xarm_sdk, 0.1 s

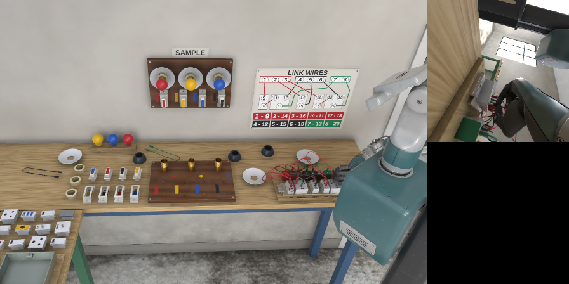R 326 -271 915, 69 60 -40, -62 78 8, 0, tips 15 40 105, 19 52 107, 7 45 62, -10 43 56, -22 42 51. Base. Camera -173 772 1916, 59 -51 -63, -63 -77 3
arm.set_servo_cartesian([326.5, -270.9, 914.9, 168.6, 65.9, -151.7])
arm.set_gripper_position(0)
arm.move_thumb(14.8, 39.6, 105.5)
arm.move_index(19.2, 52.5, 107.4)
arm.move_middle(6.6, 44.7, 62.4)
arm.move_ring(-10.5, 43.1, 55.7)
arm.move_little(-22.0, 42.1, 51.0)
base.move(0.0, 0.0, 0.0)

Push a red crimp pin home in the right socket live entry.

arm.set_servo_cartesian([327.8, -269.0, 915.4, 168.6, 66.0, -151.7])
arm.move_thumb(22.1, 64.3, 86.1)
arm.move_index(25.2, 28.3, 86.9)
arm.move_middle(6.6, 44.8, 62.3)
arm.move_ring(-10.7, 43.4, 55.5)
arm.move_little(-21.4, 41.4, 51.1)
base.move(0.2, 0.1, 0.0)
